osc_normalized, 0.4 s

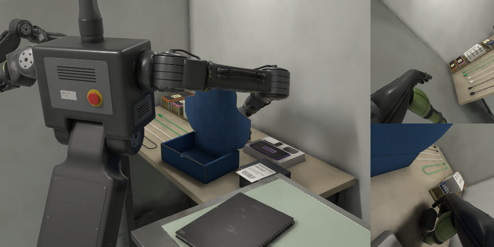R 548 -282 832, 19 -7 -98, 31 95 -1, 47, tips 15 4 125, 15 89 126, 7 43 74, -10 40 66, -21 40 59. L 400 395 1139, 40 -3 -92, -84 39 -38, 96, tips 15 12 123, 21 -106 124, 4 -106 125, -13 -107 122, -28 -104 102. Base. Camera -889 -640 1495, 85 35 -38, 37 -93 -3

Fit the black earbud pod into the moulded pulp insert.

[0.001, -0.002, -0.004, 0.000, 0.000, 0.000, 0.34, 0.000, 0.059, 0.000, 0.000, -0.071, 0.000, 0.000, 0.000, 0.000, 0.000, 0.000, 0.000, 0.000, 0.000, 0.000, 0.000, 0.000, 0.000, 0.000, 0.000, 0.000, -1.00, 0.000, 0.000, 0.000, 0.000, 0.000, 0.000, 0.000, 0.000, 0.000, 0.000, 0.000, 0.000, 0.000, 0.000, 0.000, 0.000, 0.000, 0.000]
